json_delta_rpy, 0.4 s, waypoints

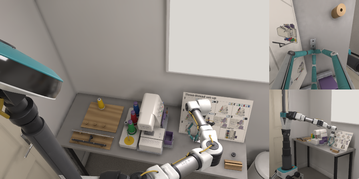R 521 -507 788, -23 10 -97, -67 71 23, 3, tips 0 -7 198, 5 1 199, -10 5 200. Base. Camera -278 -298 2281, 63 11 -77, 7 -99 -9

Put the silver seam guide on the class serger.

{"arm": {"position": {"x": 6.8, "y": 65.5, "z": 90.0}, "rotation": {"roll": -2.4, "pitch": -2.7, "yaw": -28.6}, "grip": 0.00, "thumb": {"thumb_x": 0.0, "thumb_y": 5.3, "thumb_z": -1.7}, "index": {"index_x": -8.2, "index_y": -2.9, "index_z": -3.5}, "middle": {"middle_x": 11.3, "middle_y": -6.1, "middle_z": -4.0}}, "base": {"forward": 0.0, "left": 0.1, "turn_left": 0.0}}
